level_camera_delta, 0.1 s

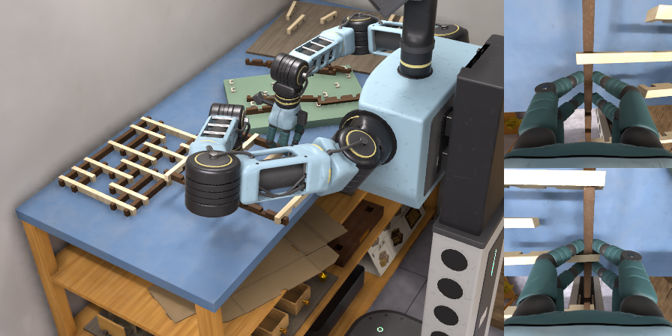R 20 1032 1454, -8 100 5, 55 0 84, 5, tips 19 -10 130, 19 11 131, -19 10 130, -19 -11 131. L -105 1032 1272, -4 99 10, 57 -6 82, 5, tips 19 11 130, 19 -11 131, -19 -10 131, -19 11 131. Base. Camera 1911, -3 60 80, 100 6 0

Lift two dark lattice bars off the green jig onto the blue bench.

R496520502500500500495t500518490i500471484m500471482r500530481 L497521502500500500495t500484493i500531481m500531480r500470482 B500500500
